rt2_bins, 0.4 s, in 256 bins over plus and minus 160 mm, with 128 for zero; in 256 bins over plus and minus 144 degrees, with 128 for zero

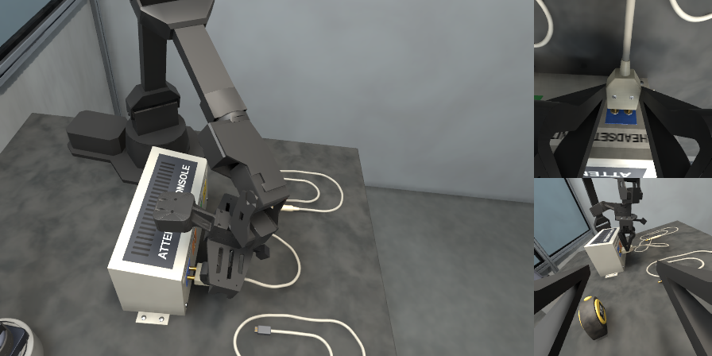R 322 -116 154, -23 97 -10, 94 19 -27, 66. L 255 163 76, -33 -3 -94, 10 -99 0, 30. Camera 331 -133 612, -2 69 -72, 98 15 11

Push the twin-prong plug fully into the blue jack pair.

0 128 128 128 128 128 128 0 127 128 128 128 128 128 159
